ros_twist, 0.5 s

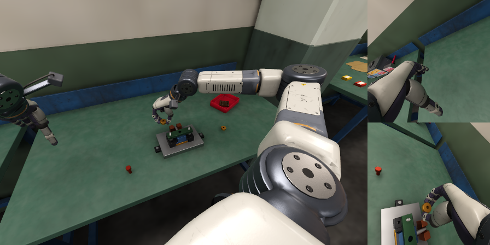R 510 -351 137, 1 0 -100, 90 44 1, 21, tips 15 29 124, 23 66 125, 7 65 125, -10 43 56, -22 42 51. L 625 -2 253, 0 0 -100, -100 0 0, 96, tips 15 12 123, 21 -106 124, 4 -106 125, -13 -107 122, -28 -104 102. Base. Head -46 43. Camera 107 -60 585, 51 -53 -68, -72 -69 0

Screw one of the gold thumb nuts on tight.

right_twist: {linear: {x: -0.064, y: 0.001, z: -0.049}, angular: {x: -0.01, y: 0.00, z: 0.16}}
right_gripper: {position: 0.007}
right_thumb: {thumb_x: 0.000, thumb_y: 0.000, thumb_z: 0.000}
right_index: {index_x: 0.000, index_y: 0.000, index_z: 0.000}
right_middle: {middle_x: 0.000, middle_y: 0.000, middle_z: 0.000}
right_ring: {ring_x: 0.000, ring_y: 0.000, ring_z: 0.000}
right_little: {little_x: 0.000, little_y: 0.000, little_z: 0.000}
left_twist: {linear: {x: 0.000, y: 0.000, z: 0.000}, angular: {x: 0.00, y: 0.00, z: 0.00}}
left_gripper: {position: 0.096}
left_thumb: {thumb_x: 0.000, thumb_y: 0.000, thumb_z: 0.000}
left_index: {index_x: 0.000, index_y: 0.000, index_z: 0.000}
left_middle: {middle_x: 0.000, middle_y: 0.000, middle_z: 0.000}
left_ring: {ring_x: 0.000, ring_y: 0.000, ring_z: 0.000}
left_little: {little_x: 0.000, little_y: 0.000, little_z: 0.000}
cmd_vel: {linear: {x: 0.000, y: 0.000}, angular: {z: 0.000}}
head: {pan: 0.00, tilt: 0.00}
